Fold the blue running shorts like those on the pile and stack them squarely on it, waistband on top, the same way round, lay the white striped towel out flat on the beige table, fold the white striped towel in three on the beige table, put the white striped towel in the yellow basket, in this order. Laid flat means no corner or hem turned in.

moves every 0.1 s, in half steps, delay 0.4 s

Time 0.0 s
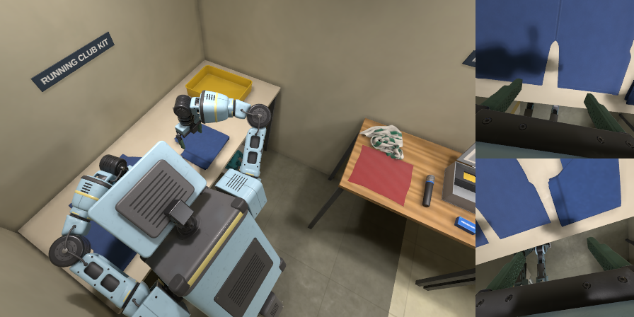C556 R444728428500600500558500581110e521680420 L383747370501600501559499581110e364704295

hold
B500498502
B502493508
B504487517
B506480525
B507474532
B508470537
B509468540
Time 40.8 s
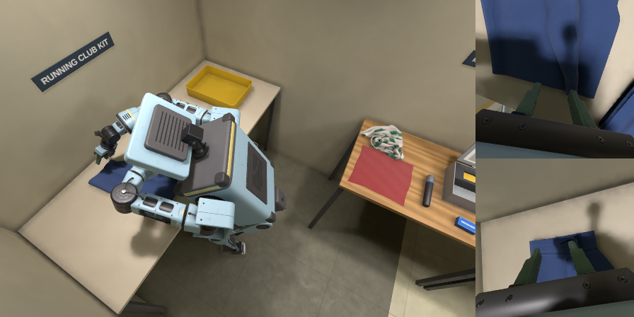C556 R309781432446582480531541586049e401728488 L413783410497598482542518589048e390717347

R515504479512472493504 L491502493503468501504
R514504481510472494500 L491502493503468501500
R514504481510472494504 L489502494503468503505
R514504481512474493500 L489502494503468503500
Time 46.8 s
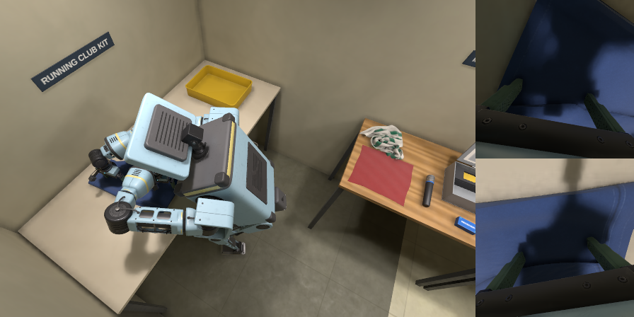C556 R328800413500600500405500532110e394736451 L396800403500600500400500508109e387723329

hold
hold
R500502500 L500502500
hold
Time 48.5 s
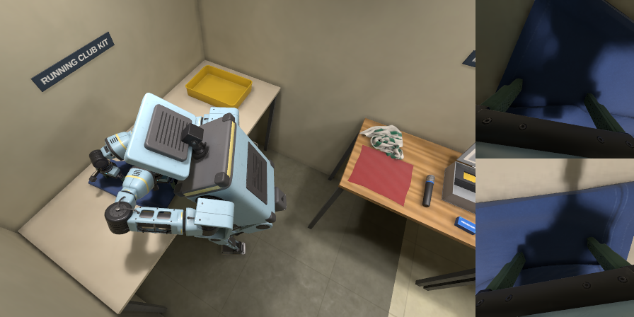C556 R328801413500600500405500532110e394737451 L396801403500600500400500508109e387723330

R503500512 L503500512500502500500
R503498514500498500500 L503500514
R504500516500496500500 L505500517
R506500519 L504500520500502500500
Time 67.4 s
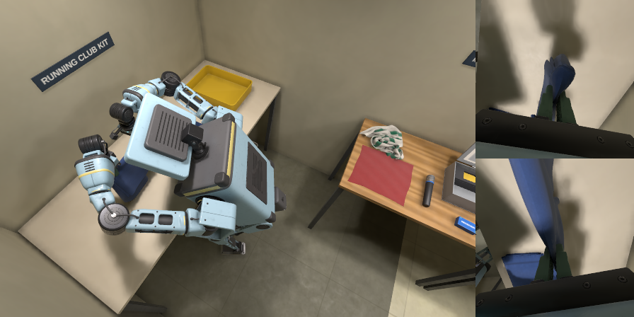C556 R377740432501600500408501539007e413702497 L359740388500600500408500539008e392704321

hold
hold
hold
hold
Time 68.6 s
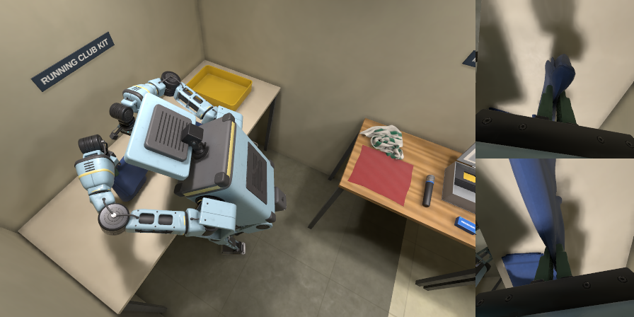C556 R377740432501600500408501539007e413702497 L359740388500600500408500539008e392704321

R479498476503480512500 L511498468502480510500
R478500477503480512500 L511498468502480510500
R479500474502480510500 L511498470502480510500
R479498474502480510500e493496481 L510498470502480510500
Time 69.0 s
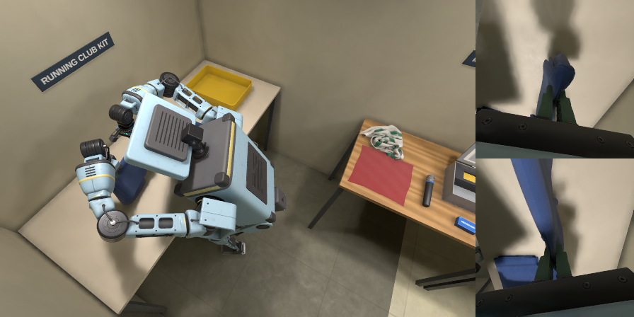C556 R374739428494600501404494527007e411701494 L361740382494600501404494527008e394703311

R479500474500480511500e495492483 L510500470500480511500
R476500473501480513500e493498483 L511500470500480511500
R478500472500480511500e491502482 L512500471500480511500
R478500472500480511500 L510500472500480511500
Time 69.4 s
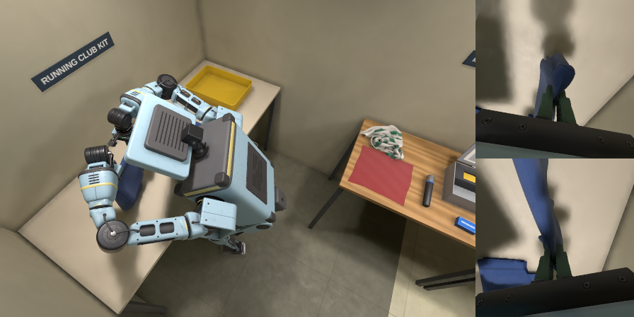C556 R369739422486599501402486512007e409701489 L363739375486599501402486512008e397702303

R477502470500478511500 L510500472500478511500
R477502470500478511500 L510500472499478509500
R477500470498480512500 L511500474497480510500
R477500469498480512500 L509500475496480510500
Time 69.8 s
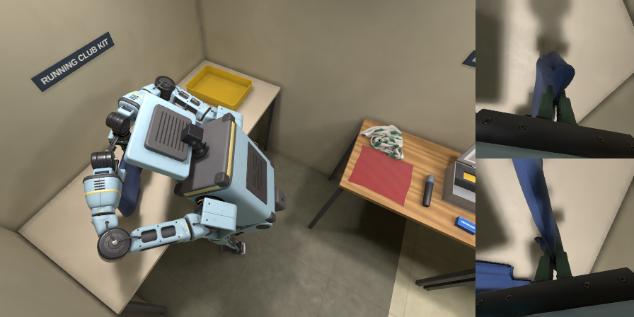C556 R365739417479598499402479499007e408701486 L365740370479598499402479499008e400702298

R478500468498480512500 L510500477497480510500e516486485
R478500468496480510500 L510500477498480512500
R478500468496480510500 L510498477498480512500
R478500468498480512500 L510500477496480510500
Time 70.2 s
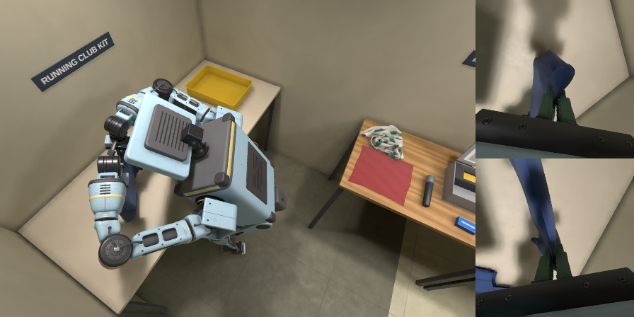C556 R359740410471595494406470482007e405702482 L368740363471596494406470482008e403700292

R478500466497480510500 L510500477495480509500
R478500466496480510500e495504487 L508500477495478509500
R479500465494480511500 L509500479496480510500
R479500465494480511500 L510500481496480510500
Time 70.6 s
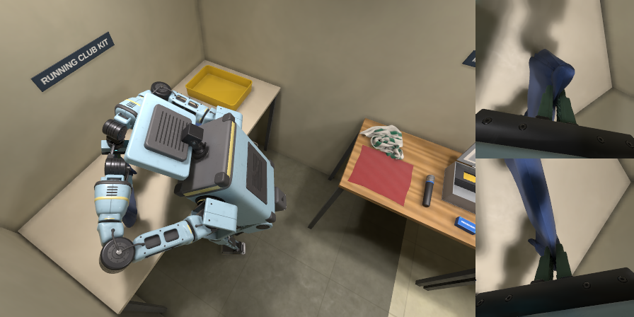C556 R354740403465593487413462469007e403704479 L370740358465593488413463469008e406698290

R481502463496480510500 L509500479495480509500
R481500463495480509500 L507500480493480509500
R481500463495480509500 L508500482493480509500
R481500463493480509500 L508500484493480509500
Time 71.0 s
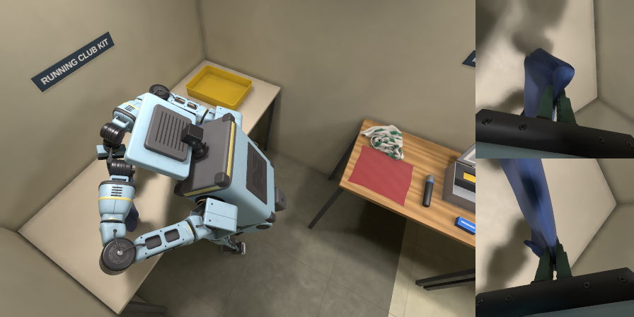C556 R350740396461590480420456459007e402705476 L371740354462590480420457459008e407697289

R481502463493478509500 L508500482493478509500
R482500462493478509500 L506498483492480507500
R482500460492480507500 L507500484492480507500
R482500460492480507500e494512481 L507500484493478509500
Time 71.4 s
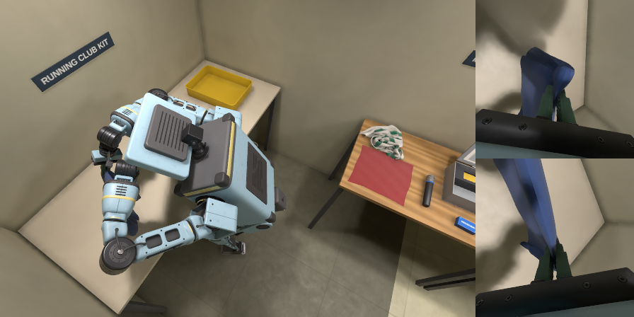C556 R345740387459586469432448449007e399710472 L373741349459586469431449449008e407695290

R484500459492480507500 L504500483493480509500
R484500461492480507500 L504500483492480507500e501488513
R484500459490480508500 L505500485490480506500
R484500459490480508500 L503500486490480506500
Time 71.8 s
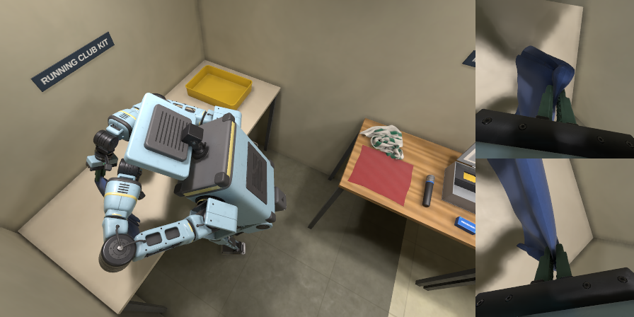C556 R341741378460581458443442442007e398713467 L375741345460581458443442442008e407694292

R485502458491480506500 L503500486491480506500
R487500462491482506500 L504500488493480505500e502486514
R488500466491484506500 L504500488493484505500e506480515
R492500475493488505500 L501498493493488505500e504482511
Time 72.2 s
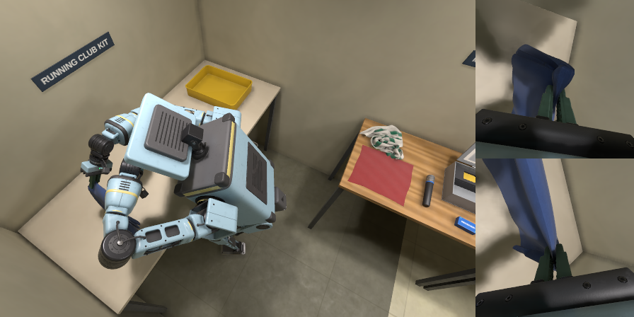C556 R337741369463576447456435438007e396718462 L376741342463576447456435438008e406692295

R495500483497492503500 L500498496495490504500
R498498490499496503500 L501500497
R499500496498498501500
hold
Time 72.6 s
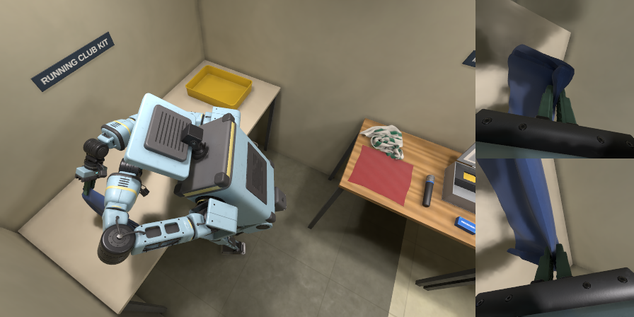C556 R334741362467572439466431437007e395721457 L376741339467572439465431436008e407690297

hold
hold
hold
hold
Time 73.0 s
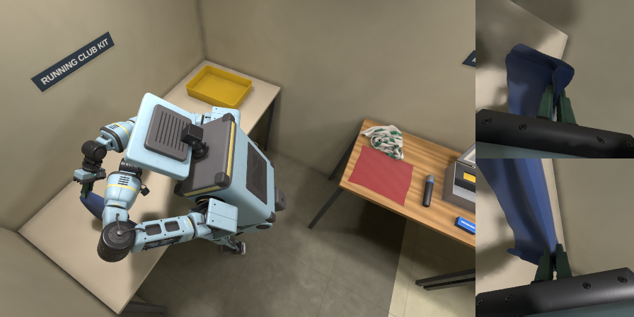C556 R334741359469570436469429437007e395722455 L376741338469571436469429436008e407689299

hold
hold
hold
hold
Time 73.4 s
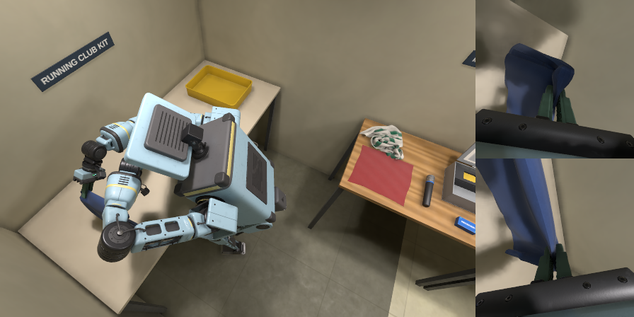C556 R334741359469570436469429437007e395722455 L376741339469571436469429436008e407689299

hold
hold
hold
hold
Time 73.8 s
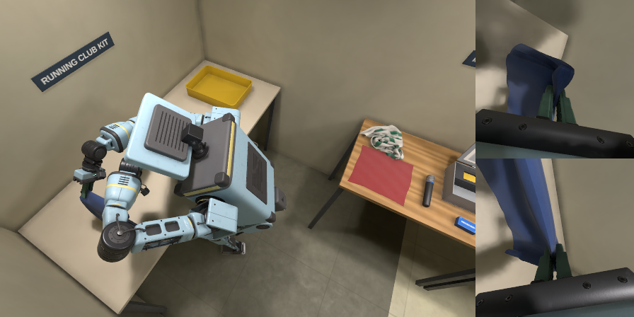C556 R334741359469570436469429437007e395722455 L376741339469571436469429436008e407689299

hold
hold
hold
hold
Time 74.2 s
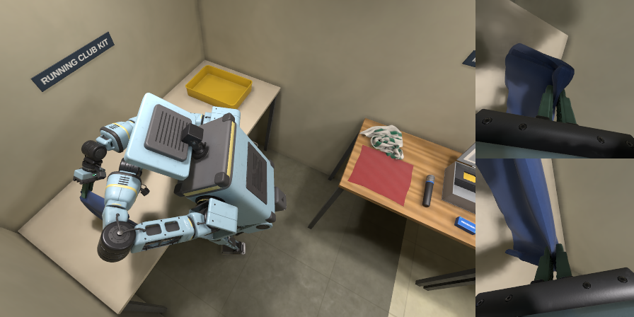C556 R334741359469570436469429437007e395722455 L376741339469571436469429436008e407689299

hold
hold
hold
hold
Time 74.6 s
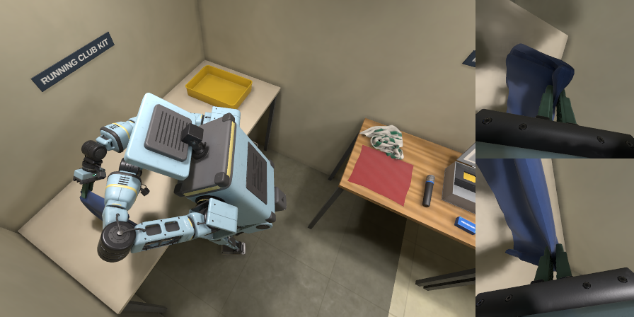C556 R334741359469570436469429437007e395722455 L376741339469571436469429436008e407689299

hold
hold
hold
hold
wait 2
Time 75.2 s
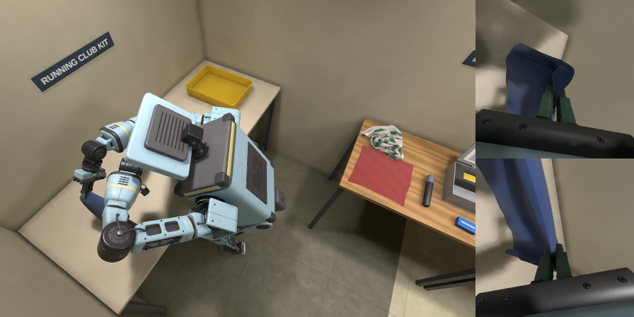C556 R334741359469570436469429437007e395722455 L376741339469571436469429436008e407689299

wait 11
L500500500
R501510504 L501508504
R504522509 L504518509500500500500
R507528519 L506524519
R511526528 L510524526e489498530
R518522538 L517520536e495482541
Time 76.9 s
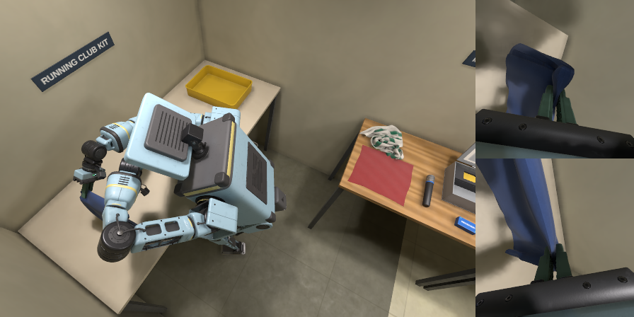C556 R334742360469570436469429437007e395723455 L376742339469571436469429436008e406689299

R524518542 L522516543500502500500e499476550
R522514543 L522516545e494484550
R521518541502500499500 L521520541e489496548
R518526534 L518526534
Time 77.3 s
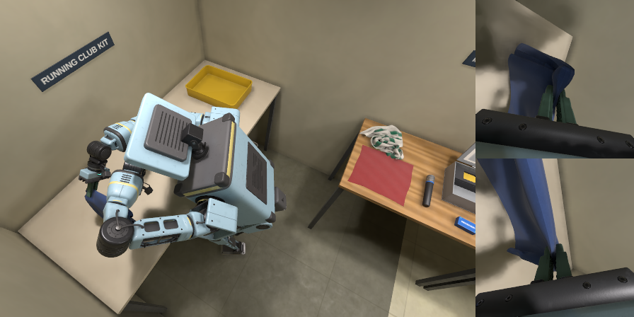C556 R336747364468570436469429437007e395725460 L378747343469571436469429436008e404690302

R513534527e508512536 L515532526
R511540522 L511538522
R511540522 L511540522
R513536527 L513536527
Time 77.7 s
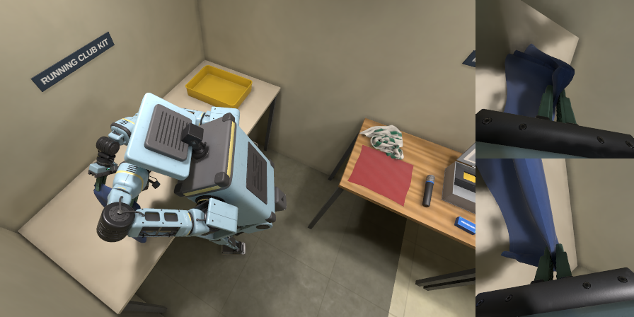C556 R341752374468571437469429437007e396729474 L383752353469571437468429437008e402687315

R515524533 L515524533
R520518539 L520518539
R524516544 L522516543
R522514545 L522516545
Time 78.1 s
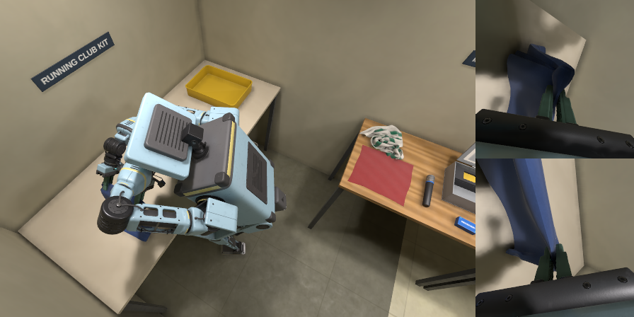C556 R343760379469571437469429436007e398733480 L386760358469571437468429437008e399691322

R521516541 L521516541
R516520534e517506536 L518520534e501506545
R514526529 L515524531e508498546
R513530527 L513530527e511494548
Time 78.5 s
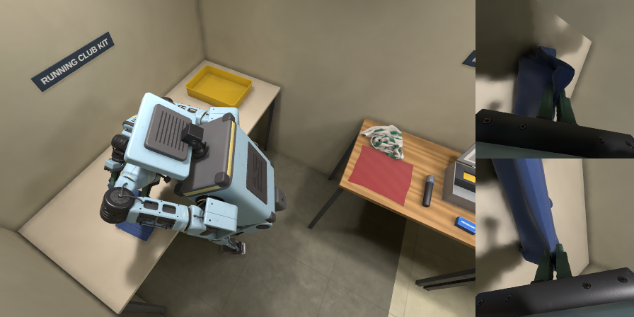C556 R347764387468571437469429436007e401735488 L390764366469571437468429437008e397692330

R513536527 L512534525e505504543
R511538522 L511538522e498518538
R512544519 L510544520
R509542516 L509542516
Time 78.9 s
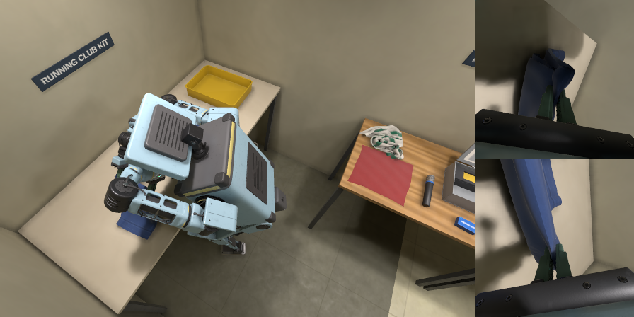C556 R351770395469571437469429436007e406738497 L394770374469571437468429437008e398693343

R507538512 L505538513
R504530509 L504530509
R502524506 L504522505
R501512502 L503512503501500502500
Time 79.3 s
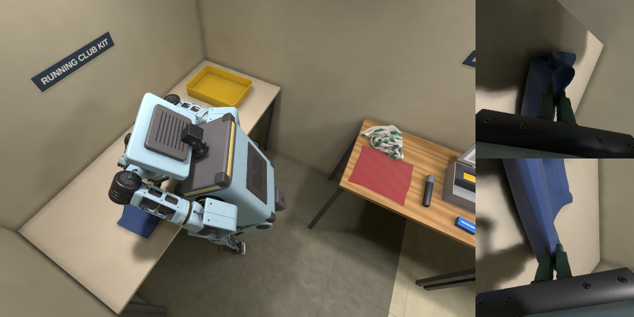C556 R353777399469571437469429436007e408741501 L396778378469571437468429437008e397697348

hold
R500500500
hold
B500499500
